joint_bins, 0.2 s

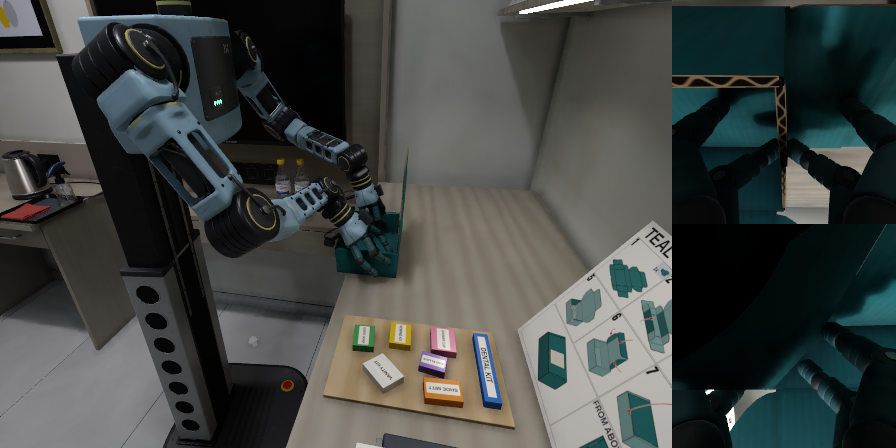R joints 32 11 -82 87 -9 -80 1, 456 2 894, 67 -9 -74, 15 99 1, 69, tips 19 -47 131, 19 38 131, -19 20 131, -19 -28 131. L joints 12 42 -43 102 26 -63 -54, 454 213 874, 37 -6 -93, 14 99 -1, 88, tips 19 52 130, 19 -52 131, -19 -7 126, -19 7 126. Torso joints 863. Base. Camera 420 -767 1389, -9 88 -46, 100 8 -2

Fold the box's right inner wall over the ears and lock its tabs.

127 129 127 128 124 130 132 153 128 128 128 128 129 128 128 126 128 128 128 128 128 128 128 128 128 128 128 200 128 128 128 128 128 128 128 128 128 128 128 128 128 128 128 128
